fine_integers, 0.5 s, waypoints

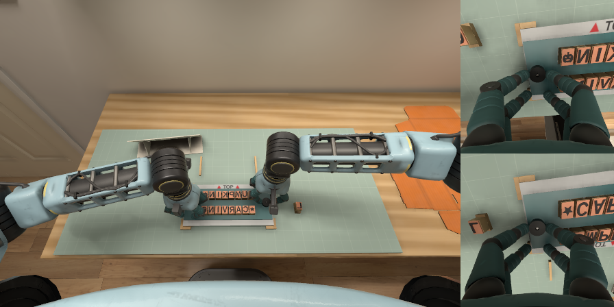R 355 -105 846, 0 0 -100, 10 100 0, 22, tips 19 -19 131, 19 19 132, -19 18 131, -19 -18 131. L 317 116 846, 0 0 -100, -10 -100 0, 22, tips 19 19 131, 19 -19 131, -19 -17 131, -19 18 131. Base. Head 0 57. Camera 123 0 1431, 54 0 -84, 0 -100 0
35520,-10454,84569,1515,31352,16,2213,1851,-1888,13138,1857,1945,13182,-1857,1774,13081,-1857,-1752,13085,31654,11555,84572,-31360,1569,-14,2191,1882,1930,13132,1857,-1881,13113,-1857,-1682,13094,-1857,1799,13064,0,0,0,1,10007

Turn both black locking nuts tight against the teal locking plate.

34824,-11765,84477,13530,28355,-8,449,1851,-663,12705,1857,42,12419,-1857,209,12502,-1857,-192,12505,32380,12789,84482,-28327,13578,-2,412,1883,664,12622,1857,-136,12408,-1857,3,12371,-1857,157,12452,5,3,1,3,10007
